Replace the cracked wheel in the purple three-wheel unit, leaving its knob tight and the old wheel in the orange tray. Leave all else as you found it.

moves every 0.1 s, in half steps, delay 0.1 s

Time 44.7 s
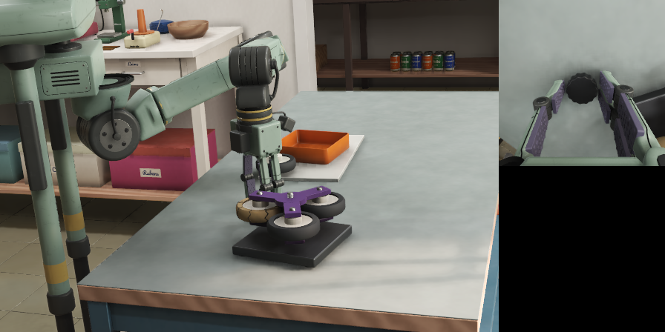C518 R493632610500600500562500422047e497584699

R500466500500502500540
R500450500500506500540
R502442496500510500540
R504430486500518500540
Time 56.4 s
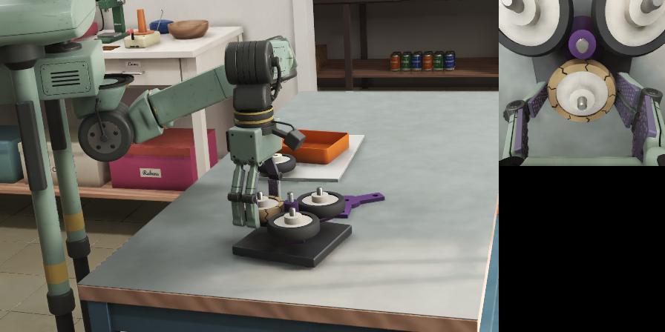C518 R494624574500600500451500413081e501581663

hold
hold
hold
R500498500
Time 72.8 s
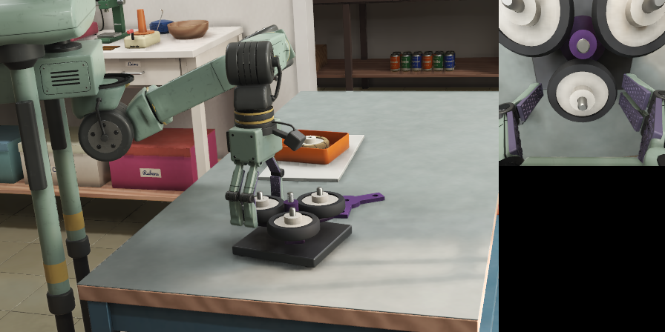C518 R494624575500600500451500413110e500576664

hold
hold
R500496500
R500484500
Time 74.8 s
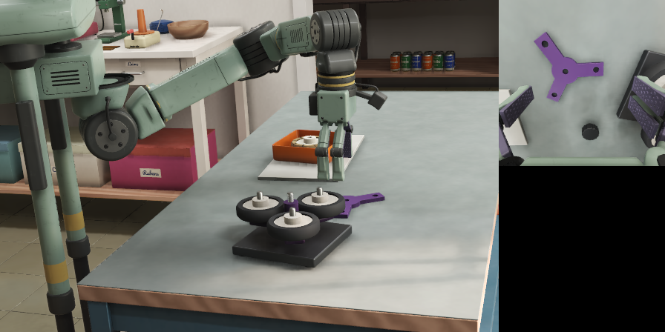C518 R531623605500600500472500404120e498578687

R505532503500492500500e506520508
R500514500
hold
hold
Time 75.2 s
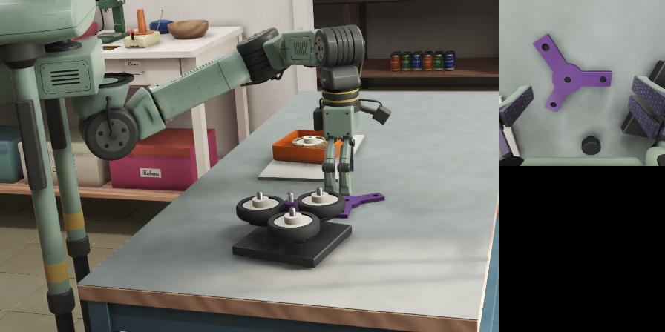C518 R531626605500600500475500403120e499581688

R500500500
R500506500
R500518500
R500528500
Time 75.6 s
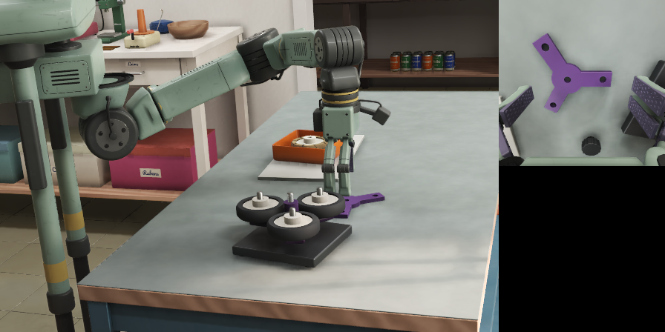C518 R531628605500600500474500403120e500581688

R500534500
R500534500
R499530498
R499522498
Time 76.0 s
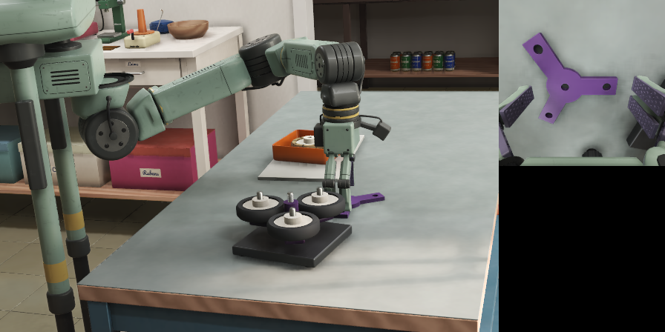C518 R531634605500600500474500403120e500584689

R500512500
hold
hold
R500498500500500500463
hold
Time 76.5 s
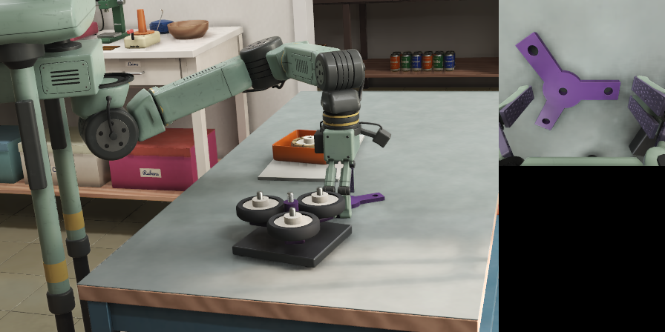C518 R531636605500600500474500403120e500585689

R500500500
hold
hold
hold
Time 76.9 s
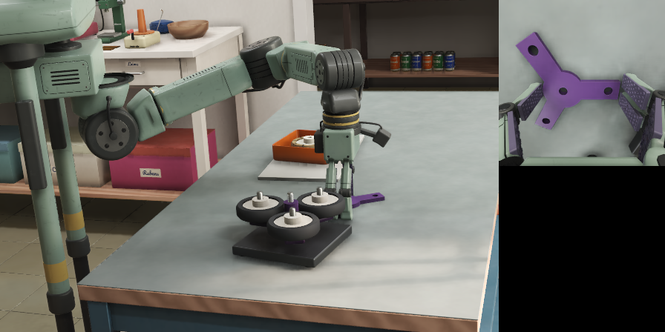C518 R531636605500600500475500403095e500585689

hold
hold
R500500500
R500488500
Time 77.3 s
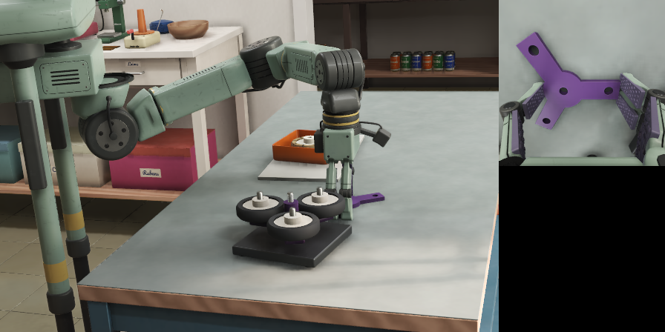C518 R531636605500600500475500403095e500585689

R500474500
R500460500
R500450500
R499442498500498500500
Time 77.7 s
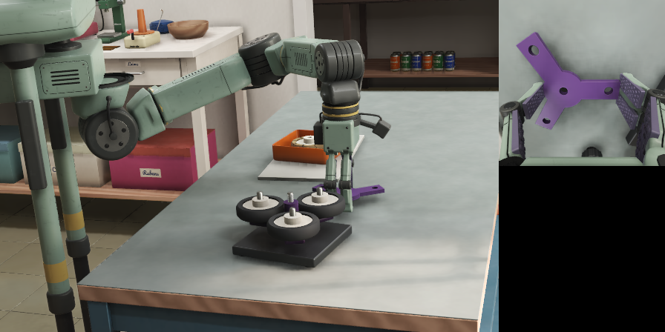C518 R531628605500600500475500403095e499581688

R498438494500494500500
R490436485500492500500
R483436473502490499500
R474444454502490499500
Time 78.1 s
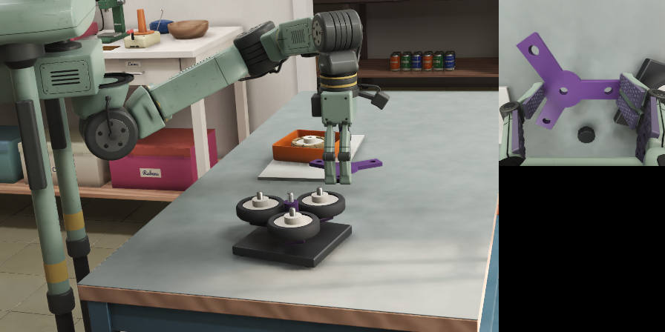C518 R529616603500600500479500402095e498574684

R465456438500490500500
R457474424500490500500
R452486418500490500500
R450494412500490500500
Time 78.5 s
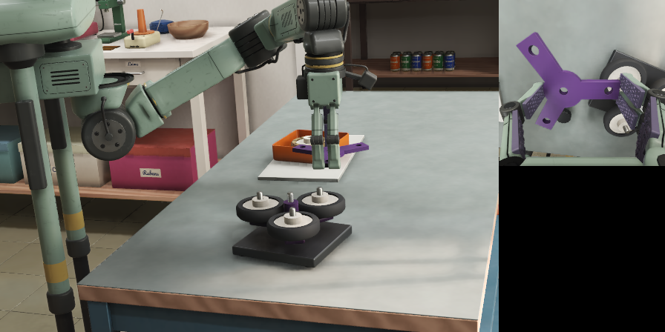C518 R521607588500600500487500401095e497569670

R449498410500490500500
R449502415499490498500
R457504424497490500500
R466504442498490501500
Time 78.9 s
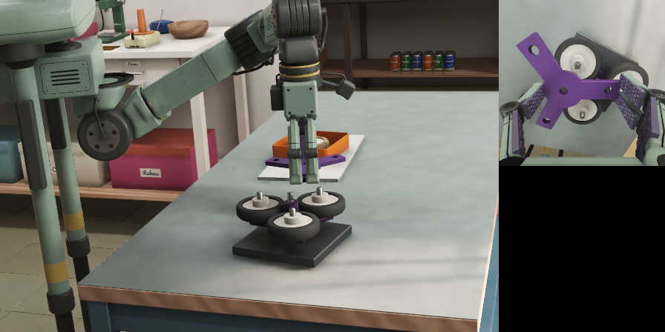C518 R510607569500600501495501400095e495568653

R477506462500490500500
R488504479
hold
hold
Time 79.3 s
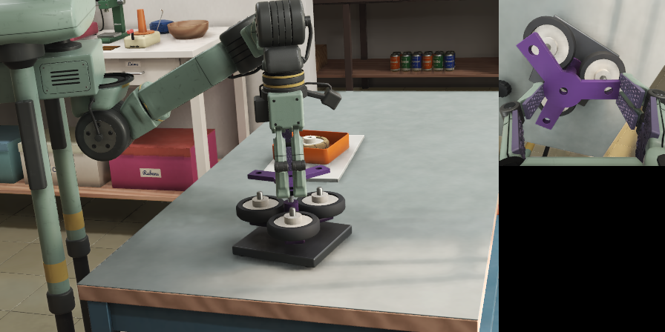C518 R506608561500600500500500400095e494568648

hold
hold
R500502500
R500506500
R500510500
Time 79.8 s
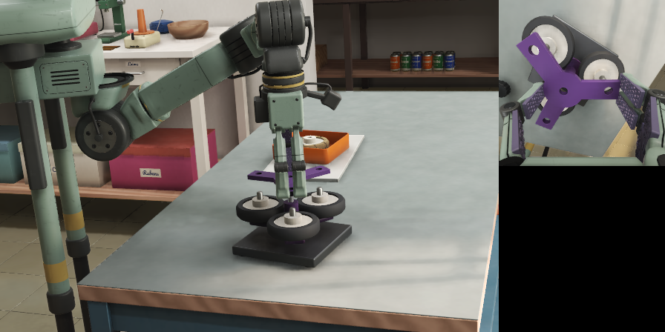C518 R506609561500600500500500400095e494568648

R498510501
R498510501
R500510500
R500510500
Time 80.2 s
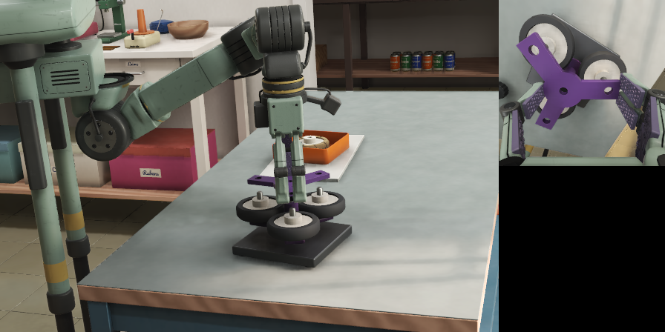C518 R506611562500600500500500400095e494569649

R500510500
R500510500
R500510500
R500510500
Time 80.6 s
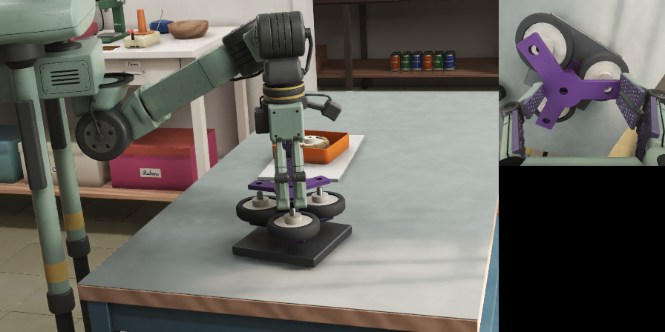C518 R506613562500600500500500400095e495570649

R500508500
R500508500e504512502
R500510500
R500510500
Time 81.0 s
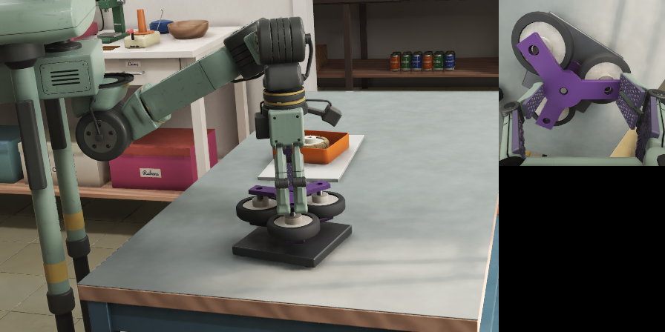C518 R506615562500600500500500400095e496572650

R500510500
R500508500
hold
R500502500
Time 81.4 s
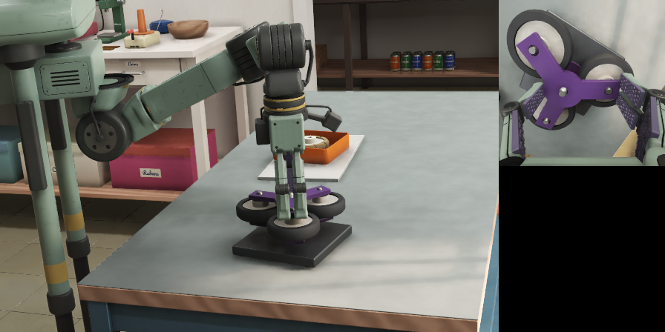C518 R506617562500600500500500400095e496572650

hold
hold
R500502500500500500512
hold
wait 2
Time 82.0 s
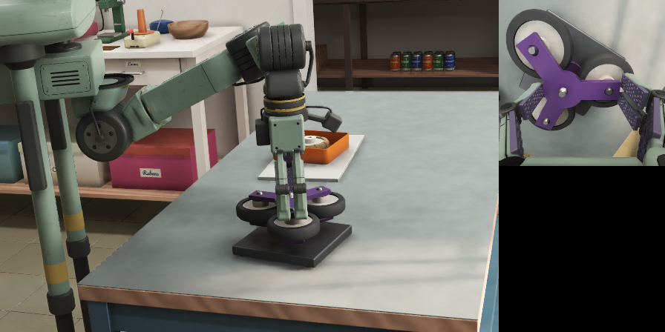C518 R506617562500600500500500400106e496572650

hold
hold
R500496500
R500482500
R499472506500496500500
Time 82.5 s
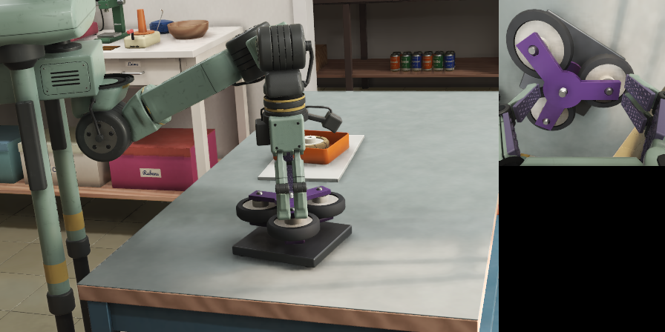C518 R506615562500600500500500400107e496571650

R495470517500488500500
R492476535500482500500e502488534
R485482558500478500500e512504557
R480490578500476500500e513506577
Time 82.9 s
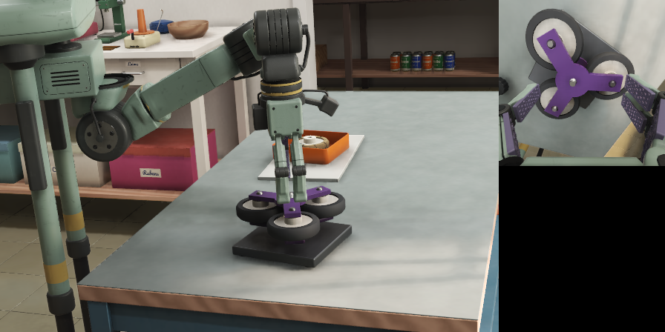C518 R504610569500600500512500401107e496570657

R479494589500476500500
R476498594501476502500
R475500597501476502500
R476506594501478502500
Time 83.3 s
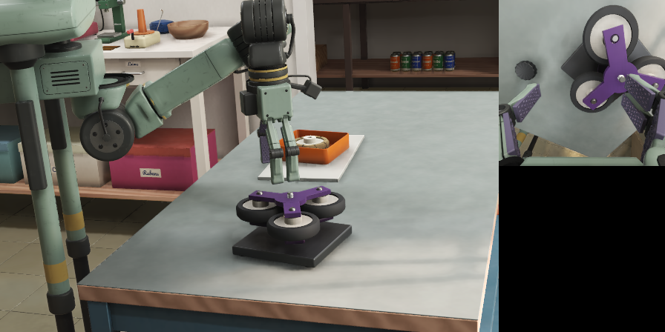C518 R500609587501600500528499404107e495568678

R476514591501478502500e486506591
R480526580501476502500e497532577
R485538564501476502500e504544559
R490544544501476504500
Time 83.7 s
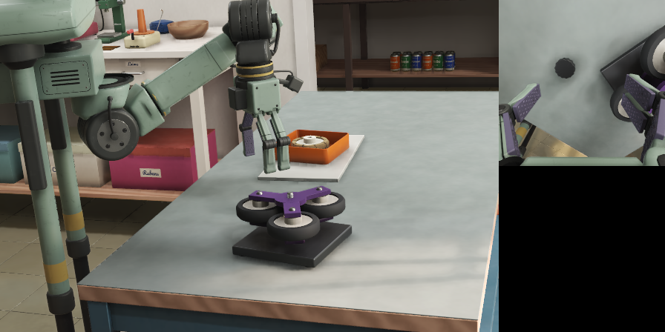C518 R495613605501600499545499411107e494573695

R493540523501476502500
R498528510501480502500
R498514501
hold
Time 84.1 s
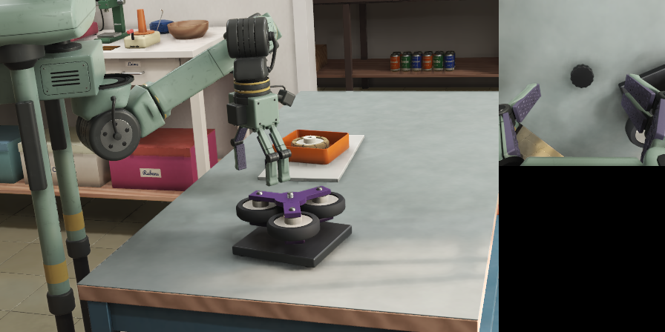C518 R493621610500600500558500419107e493575699

R500500500500500500500
hold
R500506500500500500460
R500522500500500500460
R500534500500500500460
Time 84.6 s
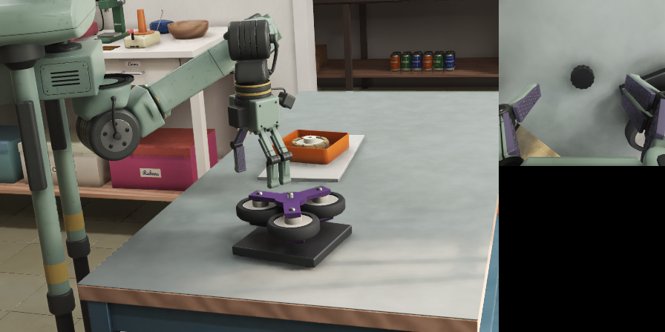C518 R493622610500600500558500419103e493575699

R500540500500500500460
R502538499500500500465
R500534500
R500524500
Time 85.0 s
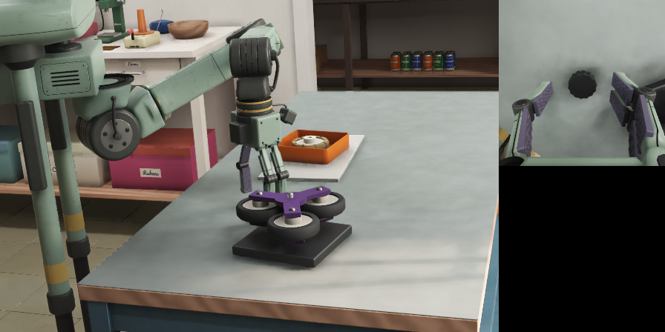C518 R494631610500600500558500419065e495578700

hold
hold
hold
R500500500
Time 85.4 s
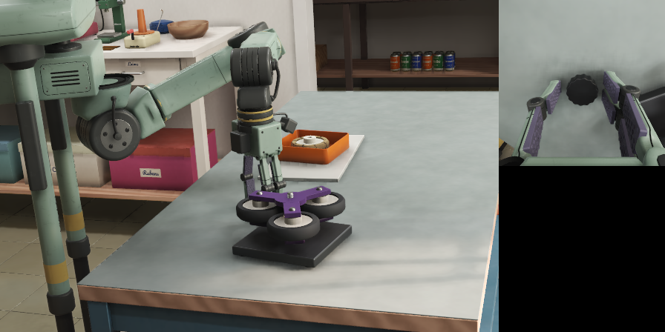C518 R494633610500600500558500419057e495579700

R500500500500500500469
hold
hold
hold
hold
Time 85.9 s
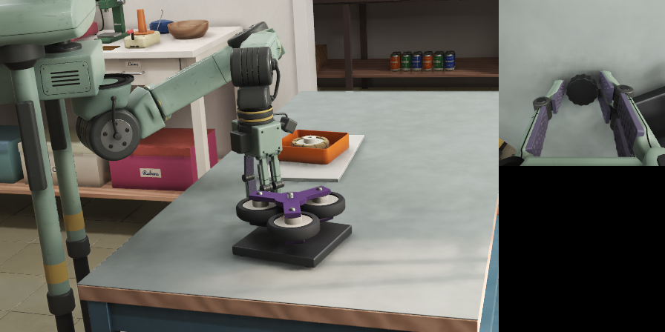C518 R494633610500600500558500419039e495579700

hold
hold
hold
R500494500
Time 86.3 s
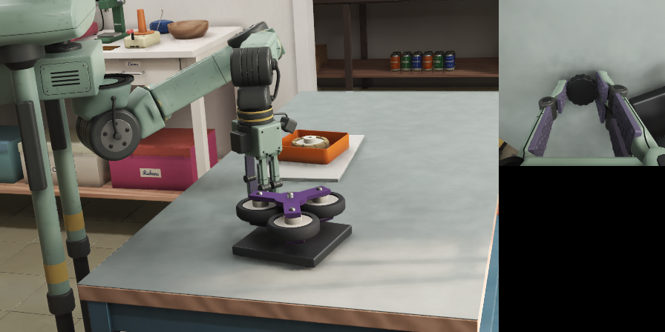C518 R494633610500600500558500419037e495579700

R500480500
R500464500e497490497
R500452500500496500500e496484495
R500442497500490500500e491472492
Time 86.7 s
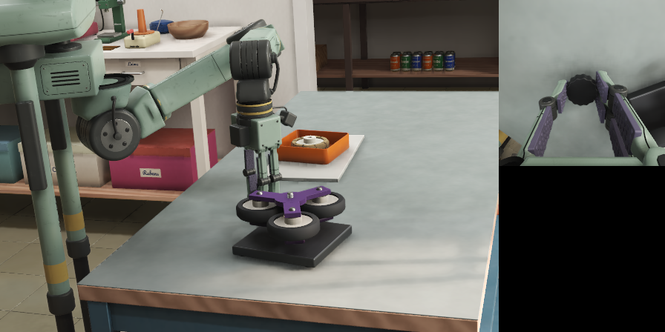C518 R494626610500600500559500420037e494577700

R502430490502480499500e487460484
R505424478502472499500
R511428463500470500500e499468454
R516444446500470500500e513488436
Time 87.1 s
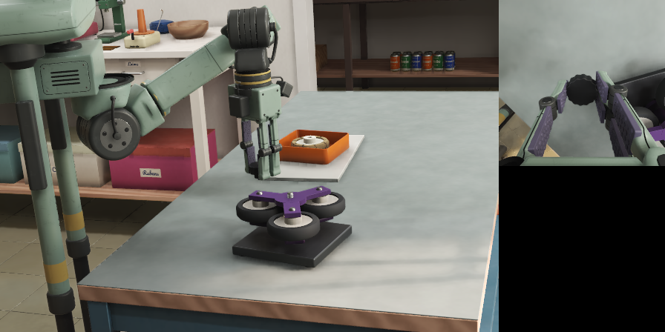C518 R494612606500600500571500430037e492568693

R522460428500470500500e511484422
R524476414500470500500e505478414
R528488403499468498500e503482405
R531498401499468498500
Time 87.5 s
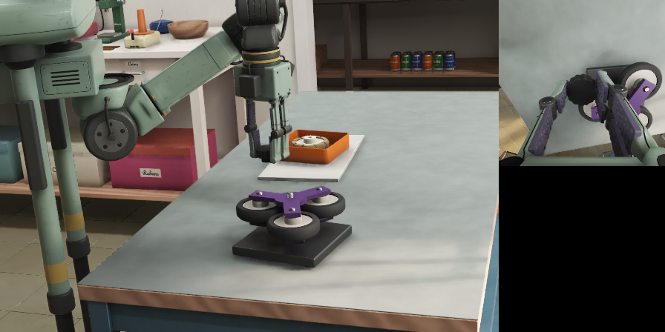C518 R499604590499600501586501448037e494565674

R529502405499470498500
R523506417499470498500
R518508439497470497500
R512508464497474497500
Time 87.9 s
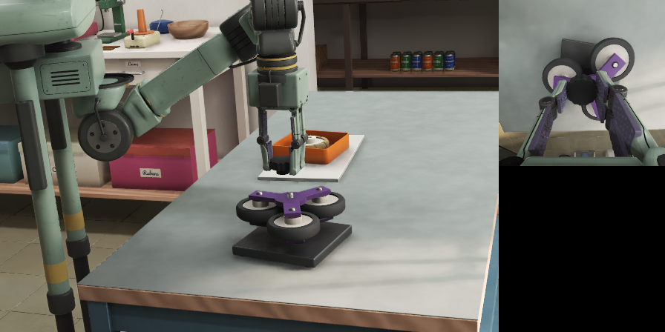C518 R505604571499600501595501470037e493564656

R506504485499486498500
R502502496
hold
hold
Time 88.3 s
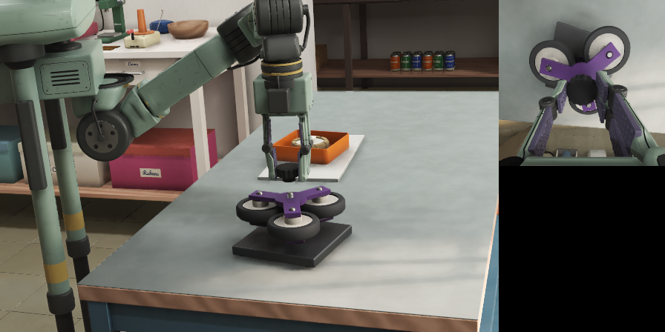C518 R506605568500600500598500479037e493564655

R500502500
R500506500
R500510500
R501512502
R501512502
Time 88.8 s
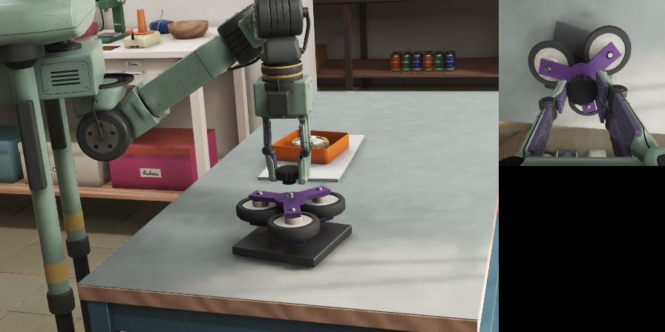C518 R506606568500600500598500478037e493564655

R500510500
R500510500
R500510500
R500510500
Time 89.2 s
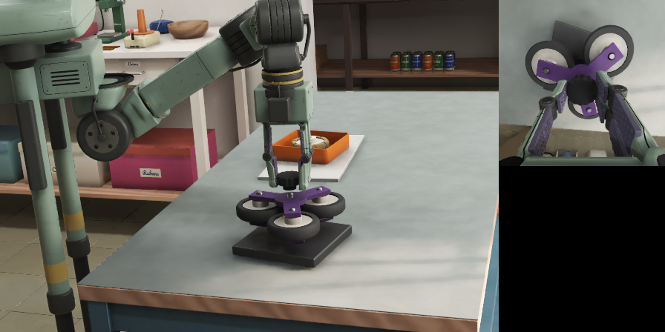C518 R506609568500600500598500478037e494565656

R500510500
R500508500
R500504500
hold
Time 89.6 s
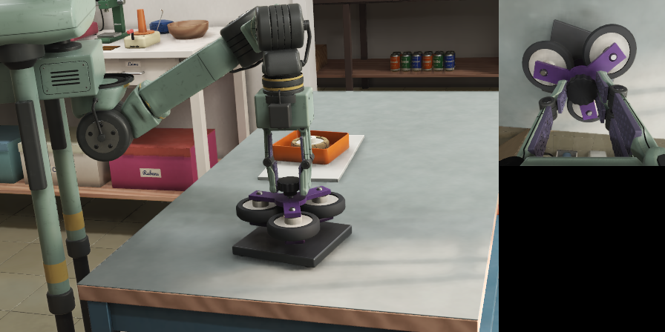C518 R506610568500600500598500478037e494566656

hold
R500502500500544500500
R500502500500590500500
R500504500500610500500
R500504500500610500500e516534495
